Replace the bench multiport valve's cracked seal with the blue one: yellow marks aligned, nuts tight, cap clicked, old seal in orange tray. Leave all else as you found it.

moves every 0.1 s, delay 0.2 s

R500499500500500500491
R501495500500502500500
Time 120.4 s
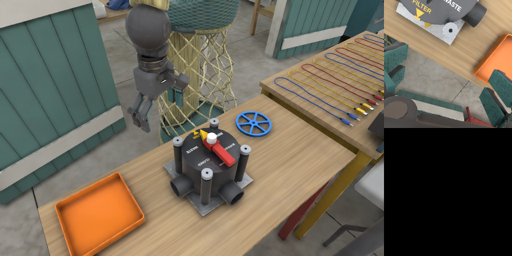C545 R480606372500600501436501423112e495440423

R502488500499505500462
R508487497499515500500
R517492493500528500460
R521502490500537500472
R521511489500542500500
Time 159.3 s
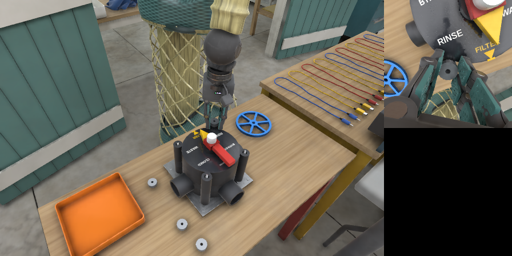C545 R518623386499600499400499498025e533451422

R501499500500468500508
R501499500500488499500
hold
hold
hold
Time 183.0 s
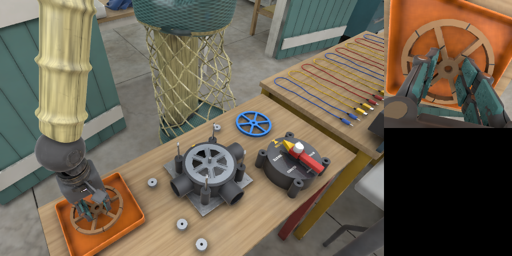C545 R437649330500600500418500442037e474483391

R503510502500499500513
R502506500
hold
R502502500500500500500
hold
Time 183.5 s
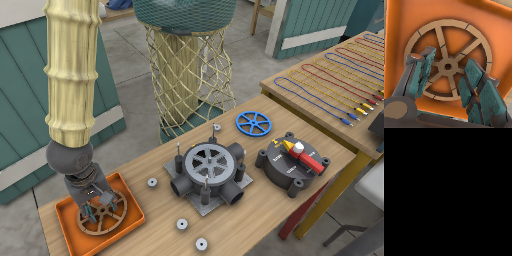C545 R438654332500600500419500442051e473487390

hold
hold
hold
hold
R502503500
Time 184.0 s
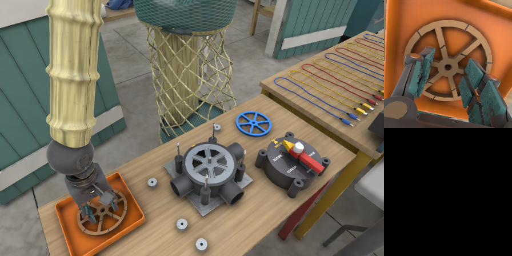C545 R439654332499600500419499442051e472488389

R502504500
hold
hold
R500492500e496512496
R501480501e499501500
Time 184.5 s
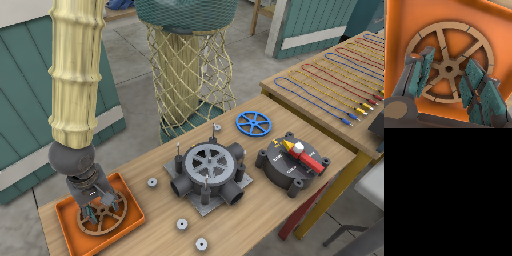C545 R439655332500600500419500442051e472490389

R506466504500501499500e503489504
R512457509500502499500e508480508
R523457516500503500500e514477510
R532462523500503501500e519478510
R538468527500503501500e521482509
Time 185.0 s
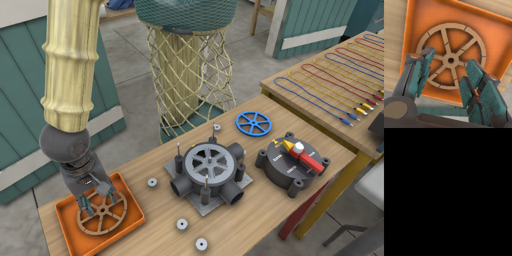C545 R440645332501600500418500443051e476479393

R541473530500503500500e521486508
R543478531501504500500
R543482531501504500500
R543487530501504499500
R542490529501505499500
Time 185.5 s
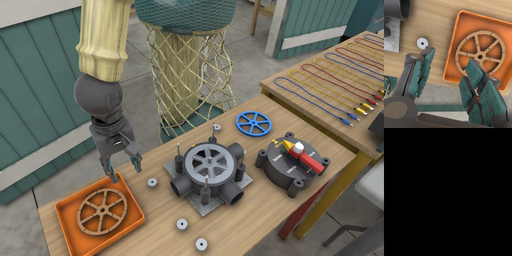C545 R457627345500600499415499448051e492460404

R541493529501505499500
R540496527501505499500
R538499525501505499500e527492512
R538500527501505499500
R542498531501505500500
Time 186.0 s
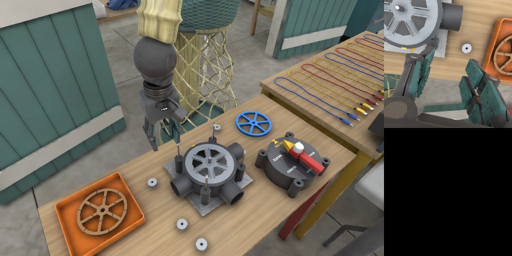C545 R484618365499600499410499457051e505452412

R545495534500505500500
R546496535500505500500
R546499534500505499500
R544503532500505499500
R541506530501505499500e528499514
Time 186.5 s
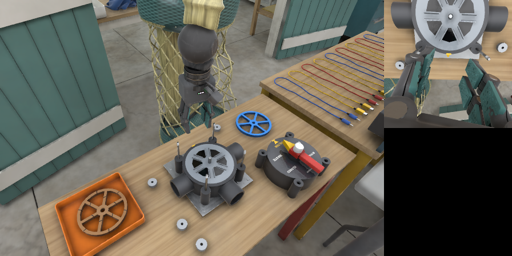C545 R504618378500600500406499465051e522447422

R541508529501504499500e530501514
R544508532500504500500e527502513
R544509533500505500500e525504511
R542512531500505499500e524507508
R540517529500504499500e522511503
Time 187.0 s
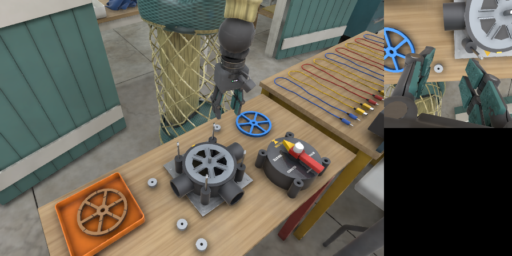C545 R530621397499600499403499474051e537447429

R539522529501504499500
R538526528501504499500
R535531526500503499500
R527537520500503499500
R520540514500503499500
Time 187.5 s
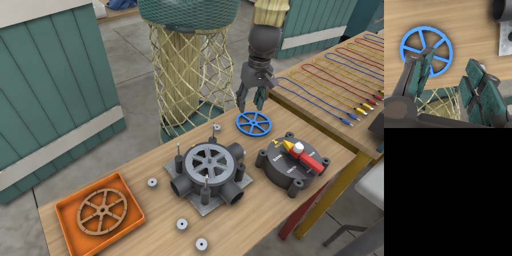C545 R552631414499600500402499482051e551454431

R512535507
R505525503500501499500
R501512501
hold
hold
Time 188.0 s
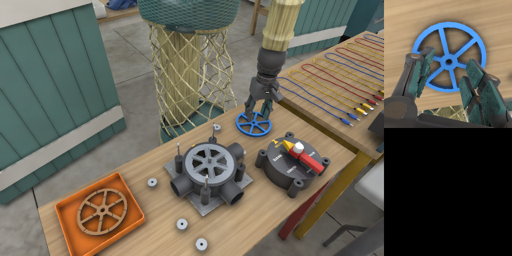C545 R561649420500600499401499486051e552471416

hold
hold
R500500500
R500499500
R499498500
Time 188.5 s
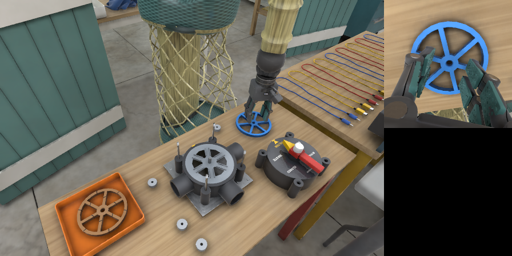C545 R561650421500600499401500486051e550472414

hold
hold
hold
R498507501
R497513501
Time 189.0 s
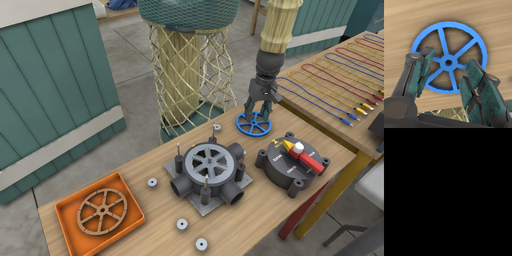C545 R561649420500600499401500486051e550472414

R497513500
R499510499
R500509500
R500507501500500500500
R500505501
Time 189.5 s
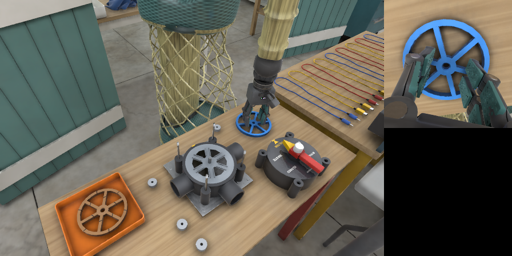C545 R560654420500600500401500486051e547477409

hold
hold
hold
hold
R500499500500500500481
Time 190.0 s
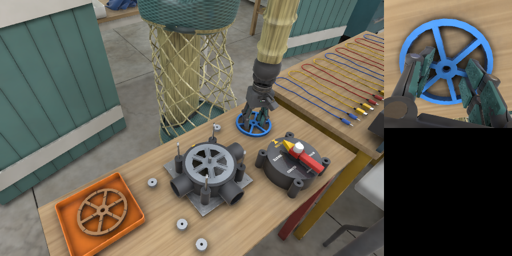C545 R560657421500600500401500486051e547480407

R500498500
R499489499501499500500
R497478497
R492467489500497500500
R485459481500495500493
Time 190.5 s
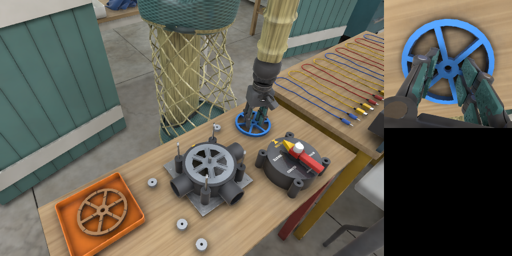C545 R560656421500600500401500486038e548478409

R479457474500494501504
R476460470499493501500
R475463467499492501500e501472528
R473465465500492501500e499477523
R471468464500491501500e496482517
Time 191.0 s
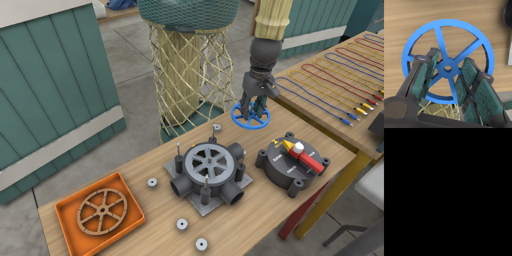C545 R552637411500600500402500478037e548458425

R470471463500491501500e491486510
R469474461499491501500e487490503
R469478460499491500500e485493497
R467484459500492500500e482498490
R467491458500492501500
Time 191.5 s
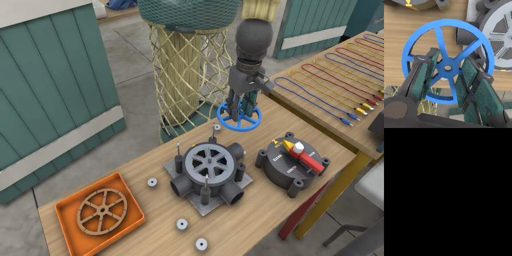C545 R535618390500600500408500461037e543448432

R468503459500492501500
R470516463499493501500
R477532472499493500500
R485541481499494500500
R493538491499496500500
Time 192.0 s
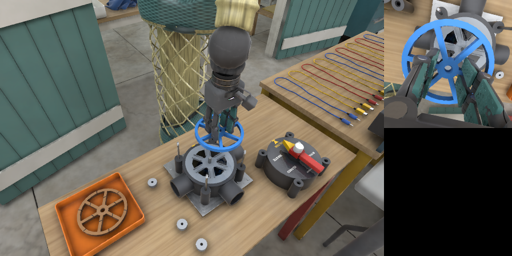C545 R518617368500600501415500448037e531452421

R499527497499498500500
R501513502
hold
hold
hold
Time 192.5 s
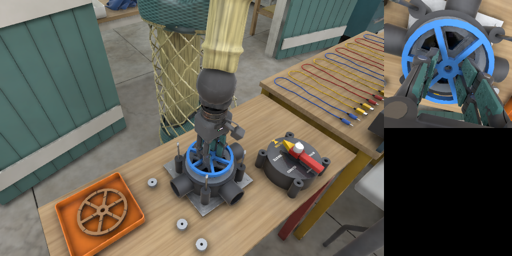C545 R514633362500600500418500442037e524464407

hold
R501500500
R501501500
R501503500
R500504500
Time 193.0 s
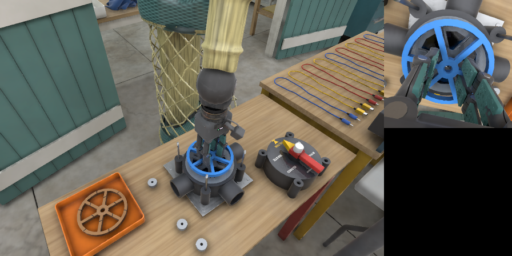C545 R514633362500600500418500442037e524464407

R500505501
R500505501
R501505501e501505497
R501505501e501505497
R500505501e500505496
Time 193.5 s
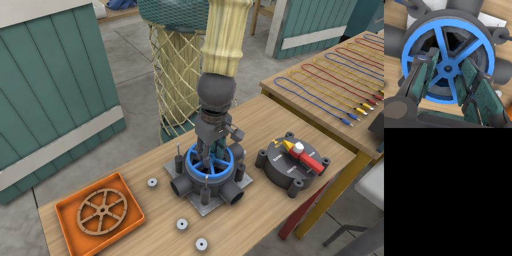C545 R514636362500600500418500442037e524466406

R500505500e499504496
R500505500e498506496
R500505501e498505497
R500503501e499503498
R500499500
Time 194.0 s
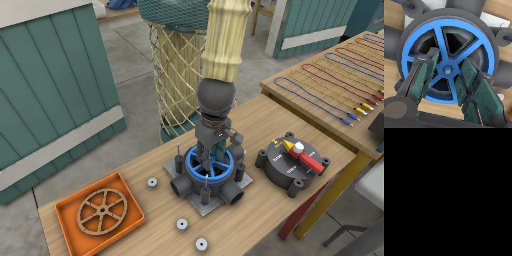C545 R514639362500600500418500442037e524468404

hold
hold
hold
hold
hold
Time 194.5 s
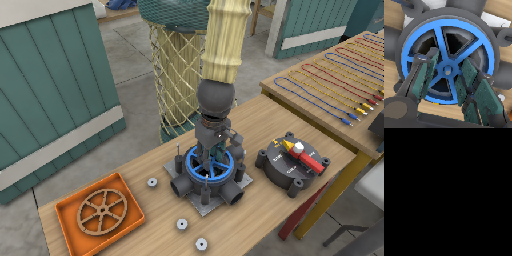C545 R514639362500600500418500442037e524469404

R501499501500500499513
hold
hold
R500500500
hold
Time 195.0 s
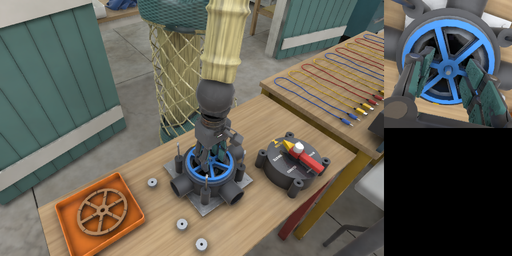C545 R514639362501600500418501442051e523469404

hold
R500499501
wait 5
R500499501
hold
hold
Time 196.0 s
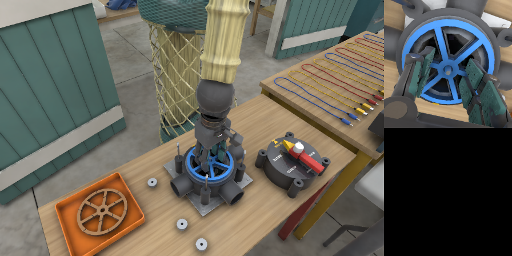C545 R514639362501600500418501442051e523469404

hold
R501490501499500501500
R503479501499500501503
R512468502
R524464503500500500505
R537468504
R546477505500500500503
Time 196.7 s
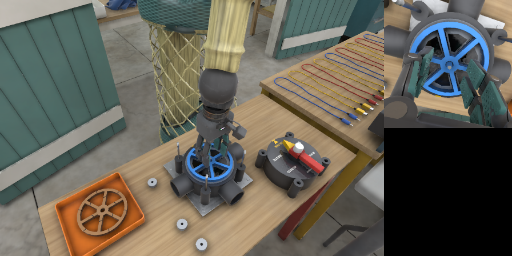C545 R516631363500600499418500442054e526463409

R551484505
R553490505e544501526
R553494506501500500503e543506524
R554497506
R554500506
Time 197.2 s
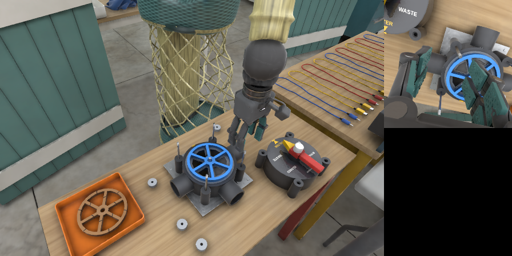C545 R537620365500600499418499442059e546457424

R553504505
R551508505
R547511505
R534513504
R521513502e514514502
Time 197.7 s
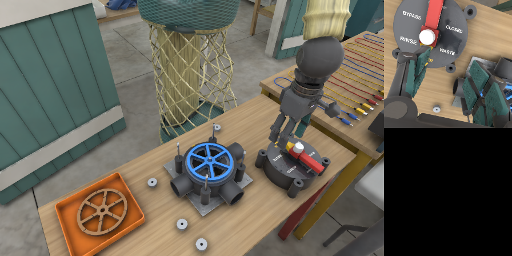C545 R569621368499600500418499442062e566463435

R509508501
hold
hold
R499499500
hold
